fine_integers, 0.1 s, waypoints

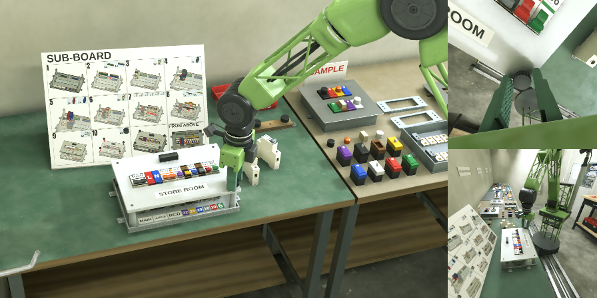R 786 107 79, 0 0 -100, 19 -98 0, 31. Base. Camera 176 1213 1165, 40 -68 -61, -84 -54 5
78650,10706,7921,31234,3067,43,3051,0,0,0

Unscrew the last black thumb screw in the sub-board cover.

78668,10717,7842,31383,24,38,3051,3,-1,-3
